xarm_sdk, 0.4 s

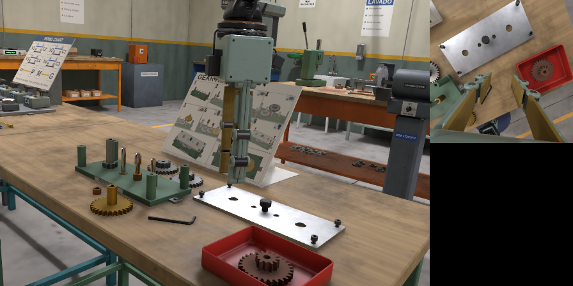R 604 -446 136, -1 -2 -100, -58 -81 2, 54. Base. Camera 37 -883 356, 74 63 -24, 66 -75 7
arm.set_servo_cartesian([603.6, -445.9, 135.9, 179.1, -0.2, -35.7])
arm.set_gripper_position(262)
base.move(0.0, 0.0, 0.0)

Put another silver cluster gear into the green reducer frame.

arm.set_servo_cartesian([650.0, -355.9, 133.5, 180.1, 0.0, -29.8])
base.move(-0.1, -0.1, 0.0)
